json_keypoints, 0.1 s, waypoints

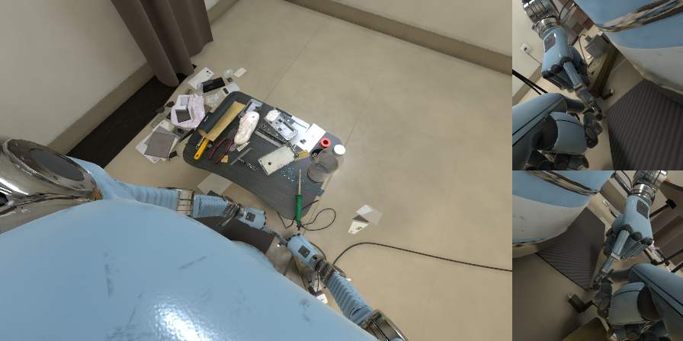R 338 -128 29, 9 -9 -99, 21 98 -7, 0, tips 34 119 86, 33 170 125, 6 63 69, -9 58 62, -21 58 56. L 343 51 28, 13 7 -99, -15 99 5, 0, tips 34 -119 86, 32 -170 125, 6 -62 69, -9 -58 63, -21 -58 57. Camera 277 29 925, 31 19 -93, 52 -86 0
{"right": {"points": [327.1, -117.4, 148.0, 335.4, -137.4, 29.6, 339.6, -117.9, 28.3], "thumb": [34.2, 119.3, 85.6], "index": [32.6, 170.2, 124.7], "middle": [5.9, 62.7, 68.6], "ring": [-9.2, 58.0, 62.3], "little": [-21.1, 57.8, 56.3]}, "left": {"points": [327.5, 43.0, 147.2, 341.8, 61.0, 29.0, 344.7, 41.3, 28.0], "thumb": [34.1, -119.1, 85.8], "index": [32.5, -170.2, 125.1], "middle": [5.9, -62.1, 68.5], "ring": [-9.0, -58.3, 62.7], "little": [-21.1, -58.1, 56.8]}}

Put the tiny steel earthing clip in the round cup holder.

{"right": {"points": [327.9, -117.4, 146.1, 336.1, -137.9, 27.7, 340.3, -118.4, 26.3], "thumb": [34.0, 119.1, 86.2], "index": [31.6, 167.2, 126.7], "middle": [5.9, 62.7, 68.5], "ring": [-9.6, 57.9, 63.2], "little": [-20.4, 57.9, 56.0]}, "left": {"points": [329.2, 43.2, 145.1, 343.5, 62.1, 27.0, 346.4, 42.4, 25.9], "thumb": [33.9, -118.5, 85.1], "index": [32.4, -168.7, 125.4], "middle": [5.9, -62.1, 68.4], "ring": [-9.2, -58.5, 62.3], "little": [-20.5, -58.0, 56.9]}}
